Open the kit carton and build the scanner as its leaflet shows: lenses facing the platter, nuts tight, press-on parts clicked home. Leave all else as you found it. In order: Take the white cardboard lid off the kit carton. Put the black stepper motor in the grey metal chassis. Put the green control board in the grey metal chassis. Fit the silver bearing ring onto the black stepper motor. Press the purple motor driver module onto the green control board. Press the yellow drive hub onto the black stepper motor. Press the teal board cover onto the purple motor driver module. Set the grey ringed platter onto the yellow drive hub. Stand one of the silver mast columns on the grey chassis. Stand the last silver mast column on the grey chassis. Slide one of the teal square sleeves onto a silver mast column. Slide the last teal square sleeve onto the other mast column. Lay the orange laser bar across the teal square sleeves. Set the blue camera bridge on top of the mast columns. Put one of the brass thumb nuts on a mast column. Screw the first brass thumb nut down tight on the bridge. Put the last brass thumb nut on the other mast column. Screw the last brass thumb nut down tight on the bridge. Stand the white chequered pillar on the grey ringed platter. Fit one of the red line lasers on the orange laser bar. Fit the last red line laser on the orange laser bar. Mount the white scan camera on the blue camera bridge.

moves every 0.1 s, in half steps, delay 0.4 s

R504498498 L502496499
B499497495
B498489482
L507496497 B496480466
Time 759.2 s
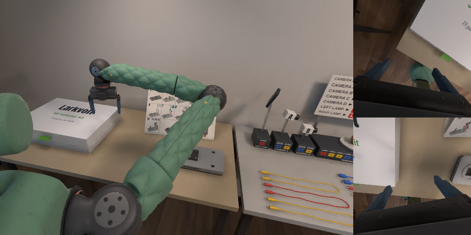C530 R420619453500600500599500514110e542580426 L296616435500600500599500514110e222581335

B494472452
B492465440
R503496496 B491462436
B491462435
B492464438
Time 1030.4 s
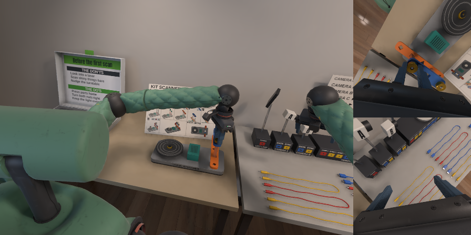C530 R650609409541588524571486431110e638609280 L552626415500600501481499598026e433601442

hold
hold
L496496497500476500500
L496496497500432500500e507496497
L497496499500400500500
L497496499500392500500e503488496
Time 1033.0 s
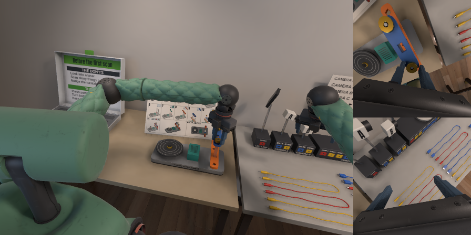C530 R650609409541588524571486431110e638609280 L552626415501600500569500428035e428582440

L497494499500390500500
L496496497501392497500e508468485
L496498497501416497500
L497496499500458500500
hold
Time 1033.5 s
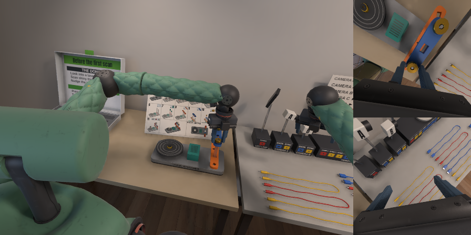C530 R650609409541588524571486431110e638609280 L552626415499600500595500532035e427572437

hold
hold
L496496497500502500485
hold
hold
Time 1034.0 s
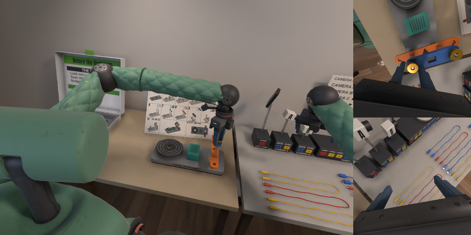C530 R650609409541588524571486431110e638609280 L552626415500600500568500573035e427567435

hold
hold
L497498499502500499494
L497498499502524499500
L497498499499568498500
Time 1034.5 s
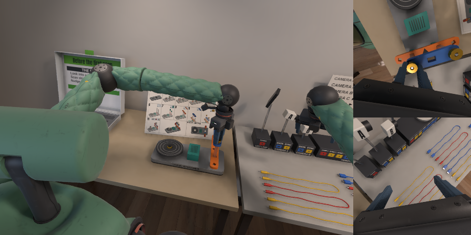C530 R650609409541588524571486431110e638609280 L552626415500600500569500572026e427567435

L499498498499600498500e515544513
L499498498500610500500
L498498496500608500500
L496498497499608498500e513544509
L496498497499612498500
L497498499500610500500
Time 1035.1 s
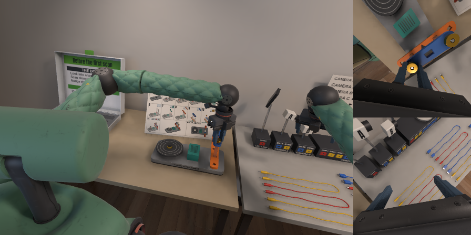C530 R649609409541588524571486431110e638609280 L552626415500600500596500527026e428574437

L499498498500610500500e518538505
L498498496500610500500
L498498496499608498500
L498498496499610498500e517536503
L498498496500610500500
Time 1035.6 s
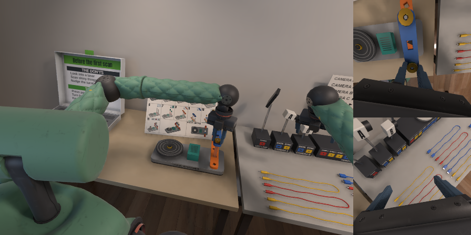C530 R650609409541588524571486431110e638609280 L552626415500600500573500432026e429583440

L498498496500608500500e518532500
L498498496498612501500
L496498497497610499500e512528501
L496498497497608499500
L496498497500612500500
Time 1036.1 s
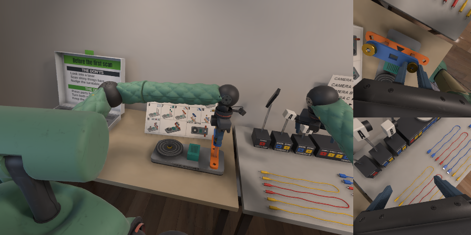C530 R649609409541588524571486431110e638609280 L552626415500600500491500400026e430588441

L498498496500610500500e519526498
L498498496500610500500
L496498497500608500500e514518498
L496498497500608500500
L496498497500610500500
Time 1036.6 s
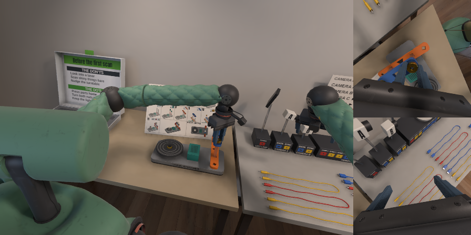C530 R649609409541588524571486431110e638609280 L552626415500600500406500467026e431595442

L496498497500612500500e514522498
L497498499498610501500
L497498499498608501500
L496498497500586500500e510512498
L496498497500542500500
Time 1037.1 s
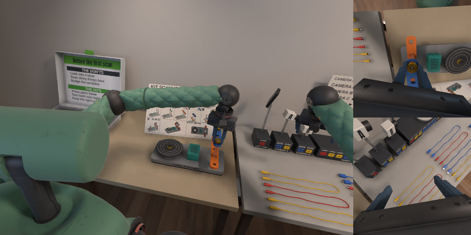C530 R650609409541588524571486431110e638609280 L552626415500600501423499564026e432599442

L496498497500510500500
hold
hold
L499498498500500500510
L499498498500500500509
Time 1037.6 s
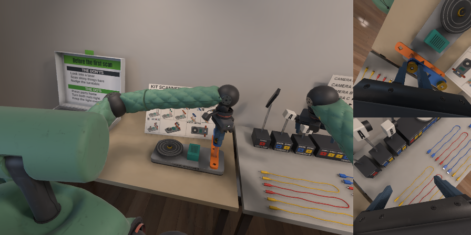C530 R650609409541588524571486431110e638609280 L552626415500600501481499598026e432601442

L496498497
hold
L497496499500476500500
L497496499500432500500
L497498499500402500500
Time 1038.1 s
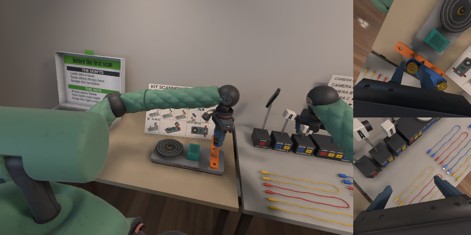C530 R650609409541588524571486431110e638609280 L552627415500600501482499598035e433601442

L497498499499390498500e505494497
L496496497500392500500
L496496497500392500500e505486496
L499496498500390500500
L497496499500390500500
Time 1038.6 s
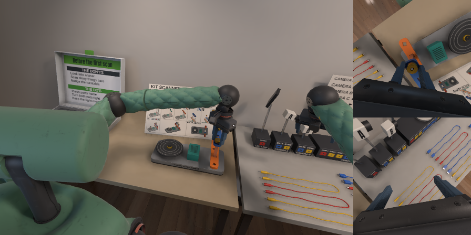C530 R650609409541588524571486431110e638609280 L552627415500600500427500568035e432600442

L497496499500392500500
L497496499500392500500e503486496
L497496499500392500500
L498496496500392500500
L498498496500392500500e506488495
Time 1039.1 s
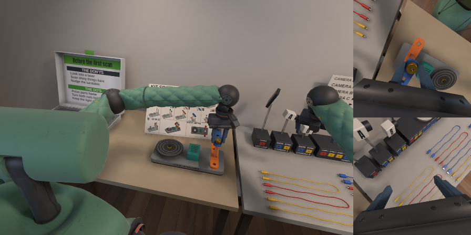C530 R650609409541588524571486431110e638609280 L552627415500600499402499482035e431597442

L497498499500392500500
L497496499500390500500
L496496497500392500500e506480493
L496496497500392500500
L497496499500390500500
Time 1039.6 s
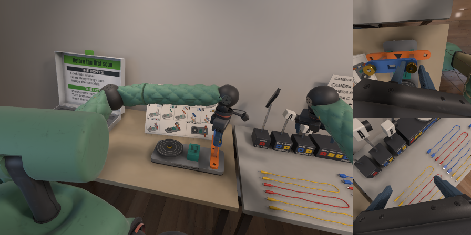C530 R650609409541588524571486431110e638609280 L552627415500600500473500404035e430590441

L499498498500392500500e507480492
L499498498500390500500
L497494499500390500500
L497496499500390500500e507478490
L497496499502392499500
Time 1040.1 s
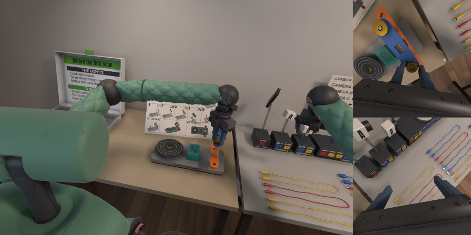C530 R650609409541588524571486431110e638609280 L552627415500600500568500426035e429583440

L496496497502392499500e507472488
L496496497499416498500
L497496499499460498500
L497498499500490500500
hold
